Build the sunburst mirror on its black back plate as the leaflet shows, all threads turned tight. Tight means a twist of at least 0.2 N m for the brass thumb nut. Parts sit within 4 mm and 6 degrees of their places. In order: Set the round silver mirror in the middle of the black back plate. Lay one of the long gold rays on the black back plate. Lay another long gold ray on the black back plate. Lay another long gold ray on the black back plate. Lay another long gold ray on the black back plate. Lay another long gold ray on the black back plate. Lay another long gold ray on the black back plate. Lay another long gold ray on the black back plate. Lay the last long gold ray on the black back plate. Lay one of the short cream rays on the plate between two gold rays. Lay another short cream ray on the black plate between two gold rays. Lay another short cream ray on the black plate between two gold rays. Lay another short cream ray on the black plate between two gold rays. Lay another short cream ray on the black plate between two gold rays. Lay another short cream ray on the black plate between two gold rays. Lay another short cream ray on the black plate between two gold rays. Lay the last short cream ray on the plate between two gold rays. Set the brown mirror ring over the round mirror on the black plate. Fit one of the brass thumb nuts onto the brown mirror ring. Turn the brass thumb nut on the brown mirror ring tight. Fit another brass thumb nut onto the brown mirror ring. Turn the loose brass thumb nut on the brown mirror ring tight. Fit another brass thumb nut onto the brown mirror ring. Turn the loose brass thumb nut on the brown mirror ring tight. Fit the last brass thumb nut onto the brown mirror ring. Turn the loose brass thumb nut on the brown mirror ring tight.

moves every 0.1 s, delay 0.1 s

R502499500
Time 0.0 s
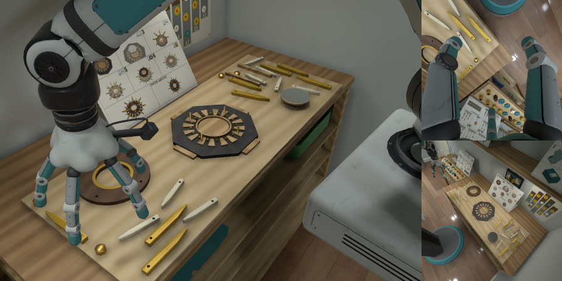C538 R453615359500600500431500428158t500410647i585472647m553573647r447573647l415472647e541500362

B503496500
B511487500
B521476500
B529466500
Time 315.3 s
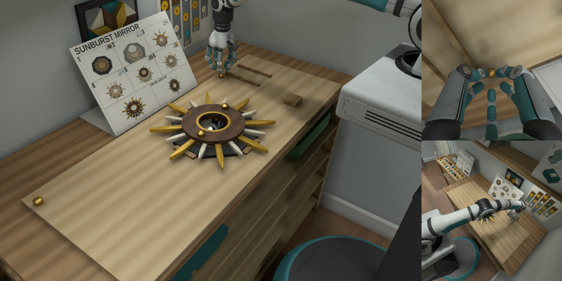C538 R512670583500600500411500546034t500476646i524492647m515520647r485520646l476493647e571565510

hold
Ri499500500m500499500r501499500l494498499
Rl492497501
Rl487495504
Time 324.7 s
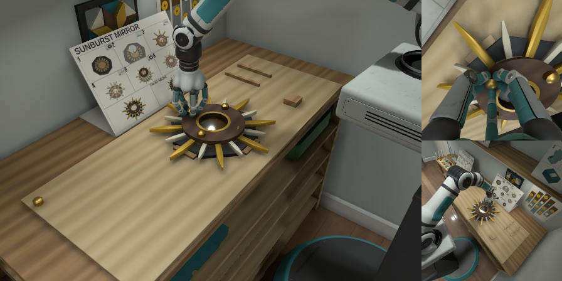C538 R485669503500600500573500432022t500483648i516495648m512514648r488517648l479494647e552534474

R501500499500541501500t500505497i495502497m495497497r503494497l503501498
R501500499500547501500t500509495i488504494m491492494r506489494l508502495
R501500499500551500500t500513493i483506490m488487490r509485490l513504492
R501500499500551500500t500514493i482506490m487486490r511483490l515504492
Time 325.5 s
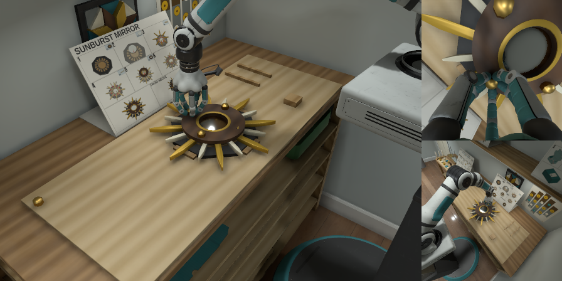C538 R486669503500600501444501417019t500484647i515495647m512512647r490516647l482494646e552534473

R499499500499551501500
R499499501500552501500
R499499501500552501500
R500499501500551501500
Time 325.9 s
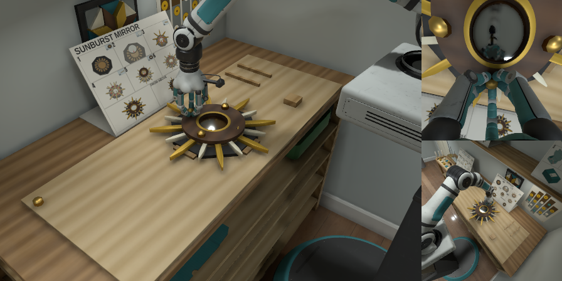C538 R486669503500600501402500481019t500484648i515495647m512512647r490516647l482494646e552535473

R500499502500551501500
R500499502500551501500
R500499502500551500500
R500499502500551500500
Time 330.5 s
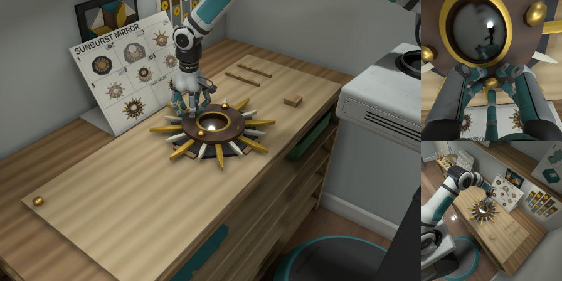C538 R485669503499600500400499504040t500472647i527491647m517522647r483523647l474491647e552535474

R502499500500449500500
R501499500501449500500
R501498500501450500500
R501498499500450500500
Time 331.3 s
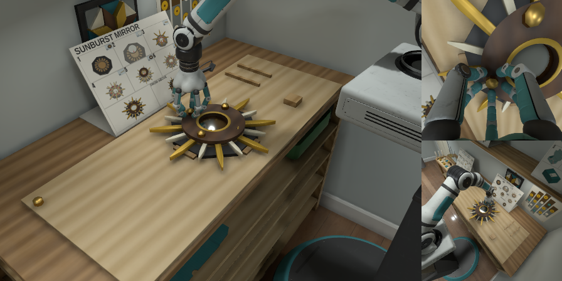C538 R485669503500600500494500400040t500472647i527491647m517522647r483523647l474491647e552535474

R501499500501450500500
R501498500500450500500
R502499500500456500500
R502499500500475500500
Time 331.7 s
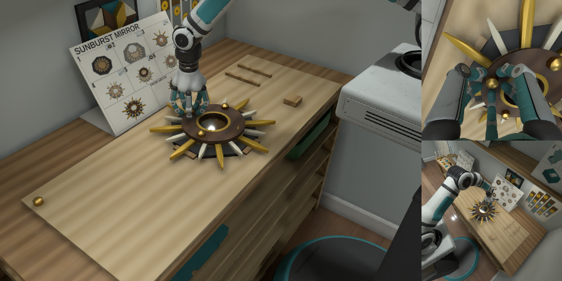C538 R485669503500600500566500425040t500472647i527491647m517522647r483523647l474491647e552535473

R501499500500492500500
hold
hold
Rt500503500i498501500m498498500r502498500l502501500
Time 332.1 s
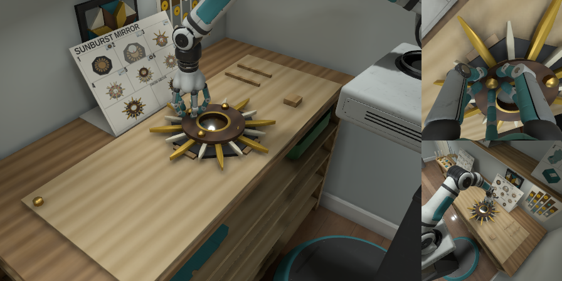C538 R485669503500600500581500441040t500472647i527491647m517522647r483523647l474491647e552535473

Rt500506500i495502500m496496500r503496500l505502500
R502498500500501501500r503496500
R502498500500502501500t500506500i495502500m497495500r503495500l505502500
R501499500500502500500t500506500i495502500m497495500r503495500l505502500
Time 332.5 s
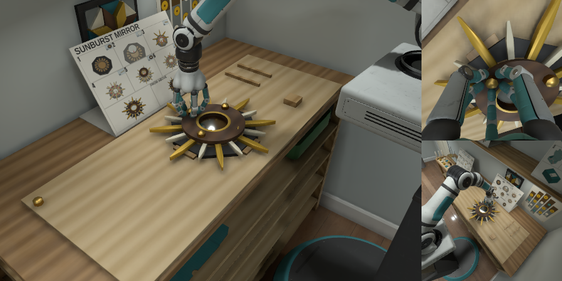C538 R485669503499600501580501440030t500478647i522493647m513519647r486519647l478493647e552534473

R501499500500503500500t500506500i495502500m497495500r503495500l505501500
R501499500500509500500t500506500i495502500m496495500r502497500l505501500
R501499500500517500500t500500499i495502500m499499499r501499499l501500500
R502500500500529500500t500504498i496501498m496495497r504495497l505501498
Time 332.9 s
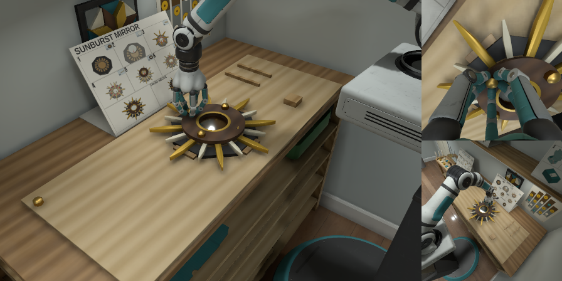C538 R485669503500600501576501435023t500482648i518494647m512516648r488517648l481494648e552534473

R502500500500541500500t500509495i491503494m492490493r507489494l511503494
R501500500499547500500t500513494i486505491m489486491r510485491l516505491
R501500500499550501500t500513493i486506491m489486490r510484490l516505490
R501499500500551501500l515505491
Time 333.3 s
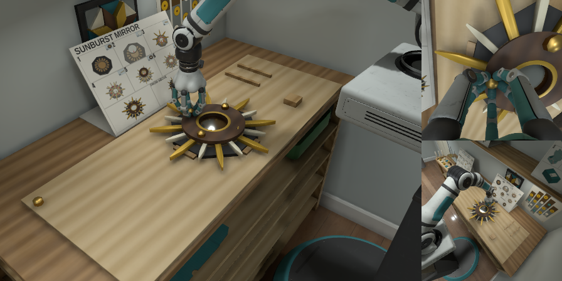C538 R485669503500600500520500402020t500484647i516494646m511514647r489516647l483495647e552535474

R501499500500551500500l515504492
R501499500500551500500r509485491
R501499500500552500500
R501499500500552500500
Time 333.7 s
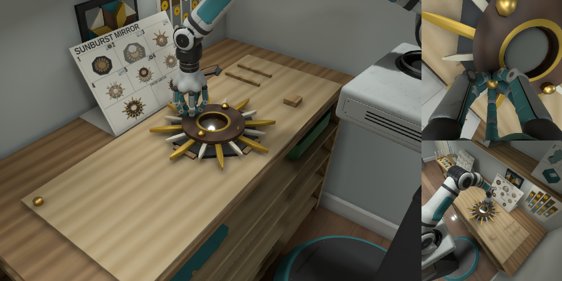C538 R485669503499600500445500417020t500484647i516494646m512514647r489515647l483495646e552535474

R501499500500551500500
R501499500500551500500
R501499500500551501500i487508492m488487491l515503492
R500499500500551501500
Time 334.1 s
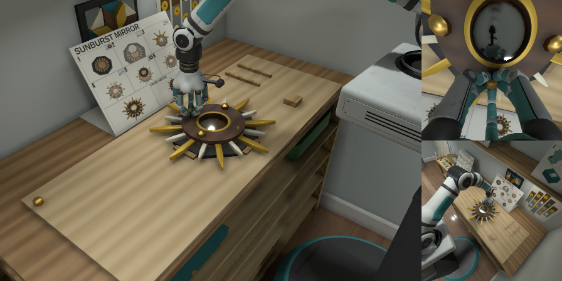C538 R485669503500600501402500480020t500484647i516494646m511514647r489515647l483495646e552535473

R500499501499551500500
R501499501499552500500
R501499501500552501500
R501499501500551501500
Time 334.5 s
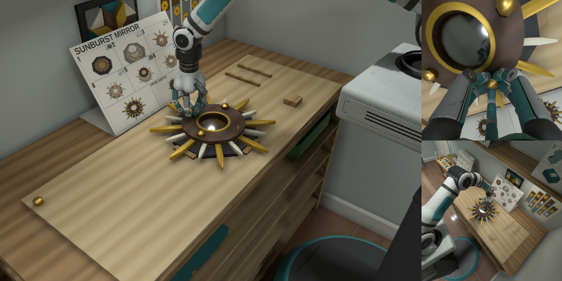C538 R485669503500600500417500555020t500484647i516494646m511514647r489515647l483495646e552535474

R501499501500551500500
R501499501500551500500
R501499501500551500500
R501499501500552501500
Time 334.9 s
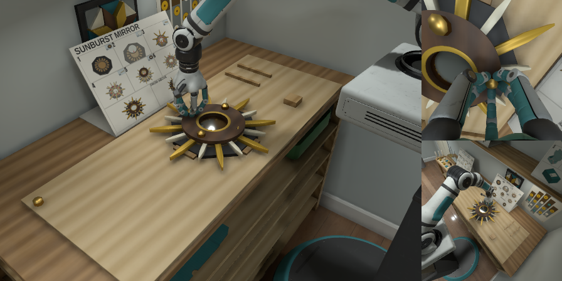C538 R485669503500600500479500598020t500484647i516494646m511514647r489515647l483495647e552535473

R501499501500552501500
R502499501500551500500
R502499501500551500500
R502499501500551500500
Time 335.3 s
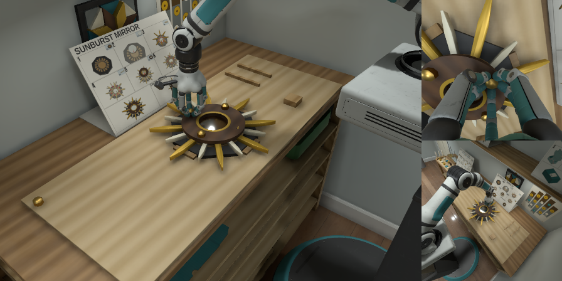C538 R485669503500600500554500584020t500484647i516494646m511514647r489515647l483495647e552535473

R502499501500551501500
R502499501500552501500
R502499501500552500500
R502499501500551500500
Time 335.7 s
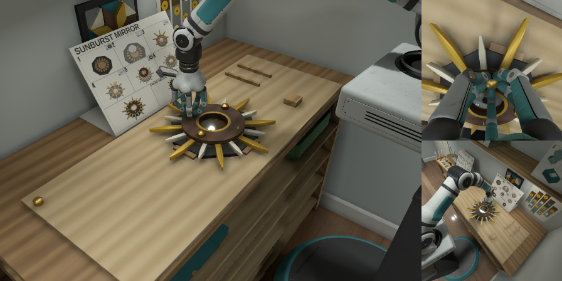C538 R485669503499600500598501521020t500483647i516494646m511514647r488515647l483495647e552535474

R502499500500535500500
R502499500500515500500
hold
hold
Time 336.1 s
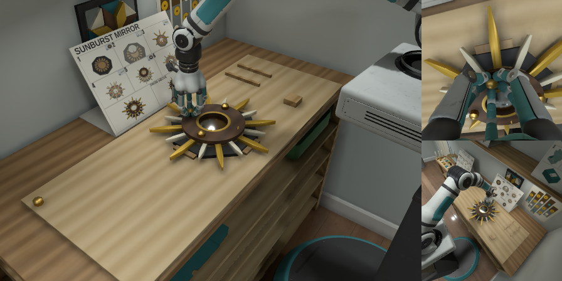C538 R485669503500600500598500479020t500484647i516494646m511514647r488515647l483494647e552535474

R502499500500499500500t500510494i489507493m490488491r510488492l514504492
R502499500500498500500t500505498i495504497m495494497r505494497l506502497
R502499500500497500500t500500501i500499500m500500501r499500500l500501500
R502499500500495500500t500499500m500501500l499500500
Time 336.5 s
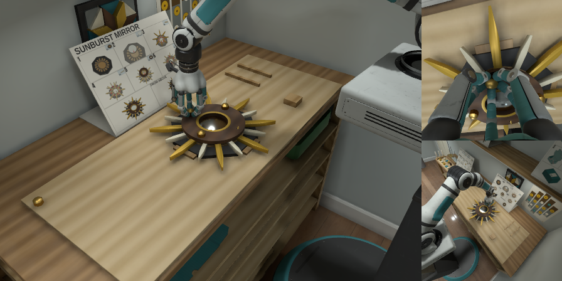C538 R485669503500600500598500480021t500483647i517494646m511515647r488515647l482494647e552535474

R502500500500488500500i501500499m500501499r500500499
R502500500500479500500t500500499i501500499m501501499r500501499l500500499
R501499500500468500500t500499499i502500500m502501500r500502500l499500499
R501498500500458500500t500495499i505499500m504504500r497505500l495499499
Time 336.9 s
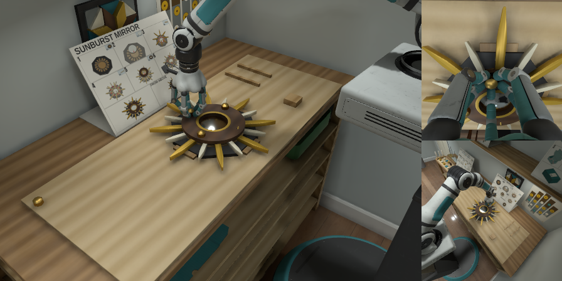C538 R485670503500600500600500505025t500480648i518494646m511516647r487516647l481493647e552535474

R501498500500453501500t500491499i508498501m505506500r496507500l491497500
R501498500500451501500r497505500l493498500
R502499500500449500500t500496500m502503500l497499501
R501499500500449500500
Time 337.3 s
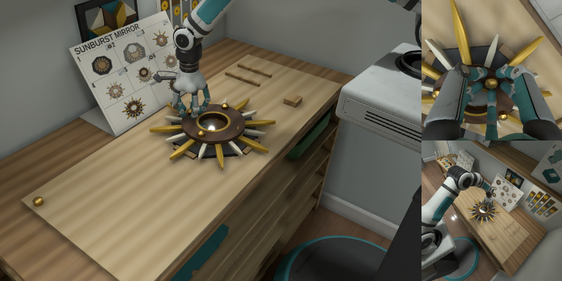C538 R485669503499600500572500570039t500472646i525492647m516521647r484522647l473491646e552535474

R501499500500449500500t500501500l501500500
R501499500500449500500
R502499500500450500500
R501498500500450500500
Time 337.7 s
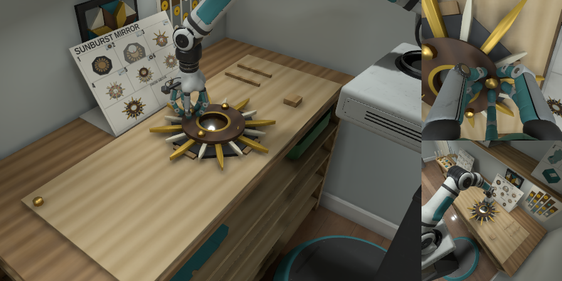C538 R485669503500600500502500600040t500472646i526492647m516522647r483523647l474491647e552535474

R501498500500449500500
R501499500500449500500
R502499500500449500500
R501499500500449500500
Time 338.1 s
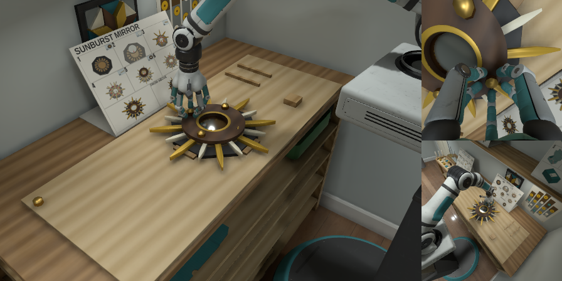C538 R485669503500600500431500573040t500472646i526492647m516522647r483523647l474491647e552535474

R501499500500450500500
R501499500500450500500
R501498500500449501500
R501498500500449501500
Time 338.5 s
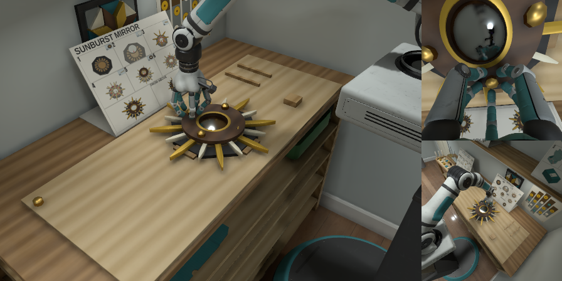C538 R485669503500600500401500514040t500472646i526492647m516522647r483523647l474491647e552535474

R502499500501449500500
R502499500501449500500
R501499500500449500500
R501498500500450500500
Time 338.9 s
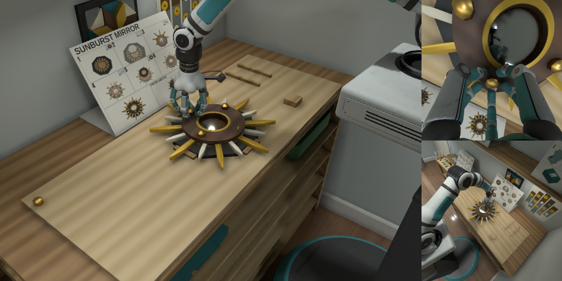C538 R485669503499600500420500440040t500472646i526492647m516522647r483523647l474491647e552535474

R502499500500450500500
R502499500501449500500
R501499500501449500500
R501498499500449500500
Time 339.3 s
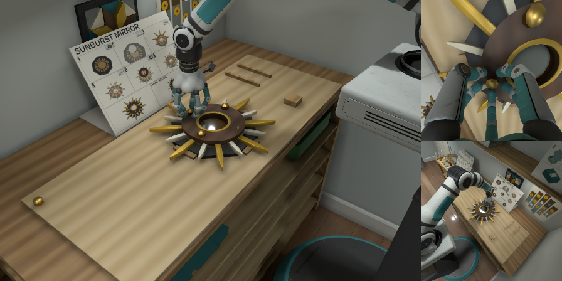C538 R485669503500600501495501400040t500472646i526492647m516522647r483523647l474491647e552535474

R502499500500449500500
R502499500500450500500
R501499500500450500500
R501498500500465500500
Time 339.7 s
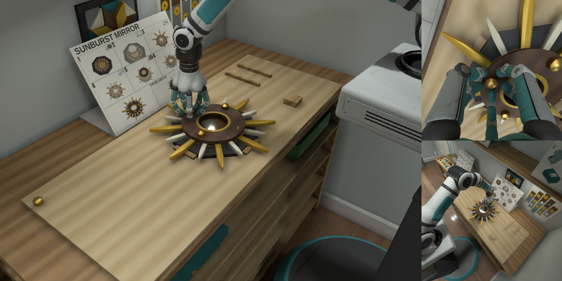C538 R485669503500600500566500425040t500472646i526492647m516522647r483523647l474491647e552535474

R501499500500486500500
hold
hold
Ri499500500m499499500r501499500l501501500
Rt500504500i496501500m497496500r503496500l504502500
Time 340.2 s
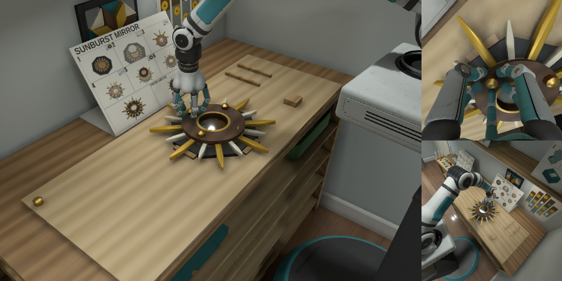C538 R485669503500600500581500441040t500472646i526492647m516522647r483523647l474491647e552535474

Rt500505500i495502500m496495500r504495500l505502500
R502498500500501501500t500505500i495502500m496495500r504495500l505502500
R502498500500502500500t500505500i494502499m496495499r504495499l505502499
R501499500500504500500t500505500i494502499m496495499r504495499l505502499
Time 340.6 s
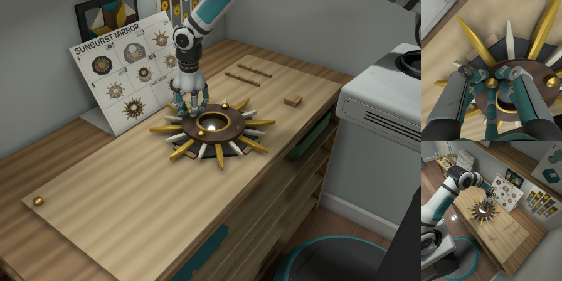C538 R485669503499600500580501440028t500478646i521493647m512517647r487518647l479493647e552535474

R501500500500509500500t500505500i495501500m496495500r503495500l505501500
R501499500500517500500t500501500i500499500m499499499r500499500l501500500
R501500500500529500500t500504498i495502497m495494496r504494496l506501497
R501500500500540501500t500508495i489505493m492489492r507489492l512503493
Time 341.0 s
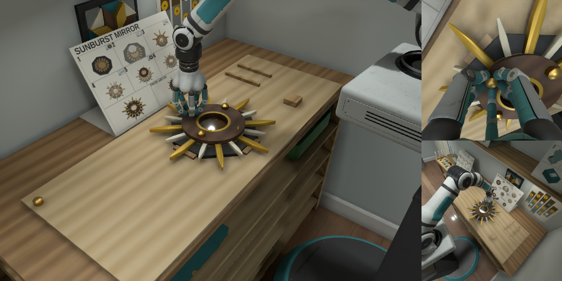C538 R485669503500600500566500425023t500480647i518493647m512515648r489516648l481494647e552535473

R501500500500547501500t500511493i486506491m489486490r509486490l515504491
R501499501500550500500t500510495i486506492m490487491r508487492l514504492
R501499501500551500500i487506493r507487492
R501499500500552500500
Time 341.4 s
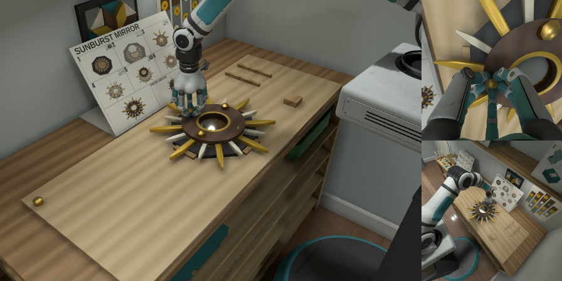C538 R485669503500600500501500400020t500482646i517494645m511514646r491515646l483495646e552535474

R501499500500552500500t500509495
R501499501500551501500
R501499501500551501500
R501499501500551500500
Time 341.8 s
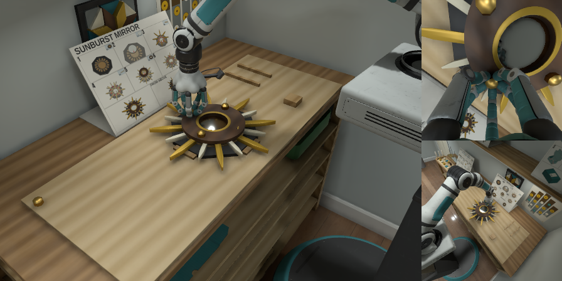C538 R485670503499600501430500429020t500482646i517494646m511514646r491515646l483495646e552535473

R501499501499551500500
R501499501500552501500
R502499501500552501500
R502499500500551500500i487507492r505487492l512504493
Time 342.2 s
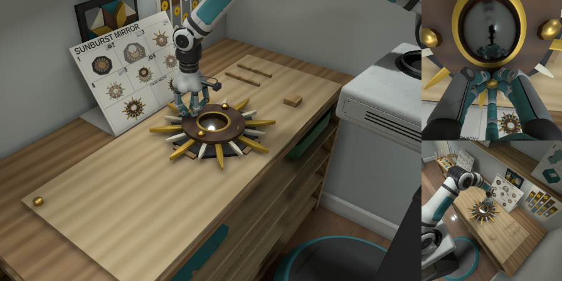C538 R485670503499600501400499500020t500482646i517494646m511514646r491515646l483495646e552535474

R501499500500551500500
R501499501500551500500
R502498501500551500500
R502498501500551501500
